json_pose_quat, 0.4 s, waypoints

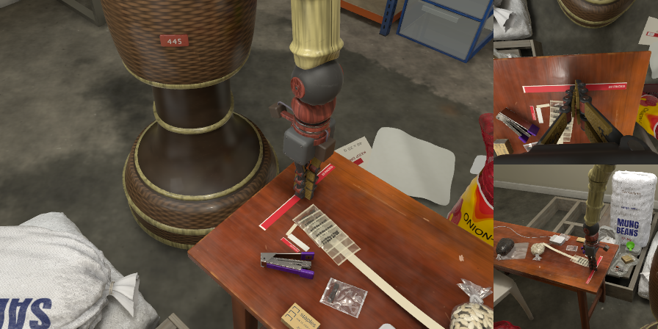R 476 264 18, 0 0 -100, -70 71 0, 0. Camera 1052 140 731, -67 1 -74, 3 100 -1
{"arm": {"position": [0.476, 0.264, 0.018], "rotation": [0.001, -0.380, 0.925, -0.001], "gripper": 0.000}}

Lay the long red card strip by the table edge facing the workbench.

{"arm": {"position": [0.506, 0.274, 0.058], "rotation": [0.002, -0.381, 0.925, -0.001], "gripper": 0.026}}
